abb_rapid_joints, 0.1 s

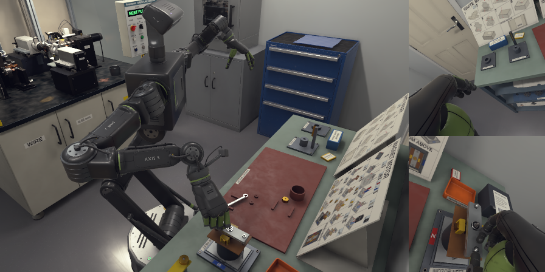R joints 107 111 -112 129 47 -77 72, 316 -510 110, 0 0 -100, 67 -74 0, 6, tips 18 32 106, 18 62 108, 6 43 74, -10 40 66, -22 39 60. L joints 82 83 -40 137 90 -98 52, 333 302 306, 0 0 -100, -100 0 0, 96, tips 15 12 123, 21 -106 124, 4 -106 125, -13 -107 122, -28 -104 102. Torso joints 437. Base. Camera 376 -1083 775, -13 84 -53, 99 15 -1
T_ROB_R: MoveAbsJ [107.4,110.6,-111.7,129.4,46.7,-76.7,72.3], vmax, fine, tool0;
T_ROB_R: g_MoveTo 6.2;
T_ROB_R: Set_thumb [17.6,31.6,106.0];
T_ROB_R: Set_index [18.2,62.3,107.6];
T_ROB_R: Set_middle [6.0,43.2,74.2];
T_ROB_R: Set_ring [-9.7,40.3,65.9];
T_ROB_R: Set_little [-21.7,39.4,59.7];
T_ROB_L: MoveAbsJ [82.0,82.7,-39.7,136.6,90.5,-97.7,51.6], vmax, fine, tool0;
T_ROB_L: g_MoveTo 96.0;
T_ROB_L: Set_thumb [15.0,12.0,123.1];
T_ROB_L: Set_index [21.1,-105.7,124.2];
T_ROB_L: Set_middle [4.0,-106.2,125.3];
T_ROB_L: Set_ring [-12.6,-106.9,121.5];
T_ROB_L: Set_little [-28.2,-104.4,102.2];
Set_torso [436.7];
Set_base [0.0,0.0,0.0];

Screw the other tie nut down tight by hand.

T_ROB_R: MoveAbsJ [107.3,110.6,-111.8,129.4,46.8,-76.7,72.5], vmax, fine, tool0;
T_ROB_R: g_MoveTo 5.0;
T_ROB_R: Set_thumb [17.6,33.6,106.0];
T_ROB_R: Set_index [18.2,60.2,107.6];
T_ROB_R: Set_middle [5.7,43.4,73.7];
T_ROB_R: Set_ring [-9.8,40.4,65.2];
T_ROB_R: Set_little [-21.2,39.0,59.1];
Set_base [0.1,0.1,0.0];
